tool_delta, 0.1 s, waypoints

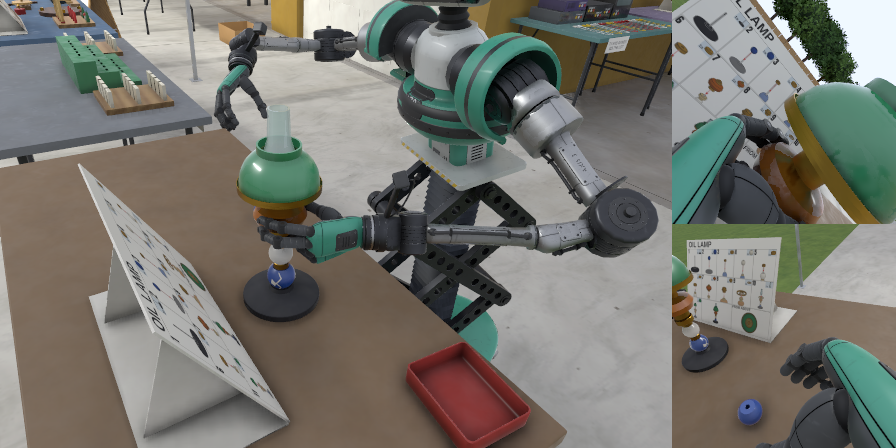R -185 414 1078, 50 72 -49, -70 0 -71, 72, tips 15 3 124, 21 90 125, 4 90 125, -12 91 122, -27 92 108. L -68 432 685, -84 0 54, 54 0 84, 83, tips 15 4 125, 24 -94 126, 5 -95 126, -10 -41 58, -21 -40 53. Base. Camera 618, 3 55 84, 100 -5 0

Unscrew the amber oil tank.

R500500500500500500501t500500500i500500500m500499500r500500500l500500500 L500499498517500501486t498487501i499508501m501507500r500500499l500500500 B500500500
